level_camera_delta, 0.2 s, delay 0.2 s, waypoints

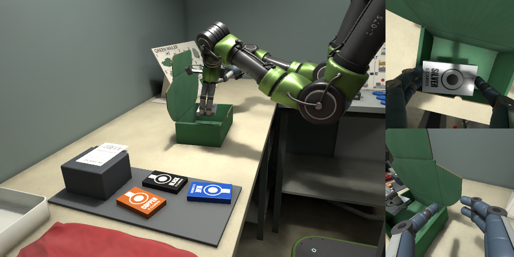R 60 240 1116, -90 34 -28, -30 0 95, 40, tips 0 -29 146, 12 28 147, -12 28 147. L 37 281 907, -14 99 1, 16 1 99, 93, tips 0 54 145, 12 -56 147, -12 -56 146. Base. Camera 393, -2 37 93, 100 4 0

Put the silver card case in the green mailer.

R499501500500500500499t500500500i500501500m500500500 L499569538500508500485t500487501i500512501m500514501 B500500500
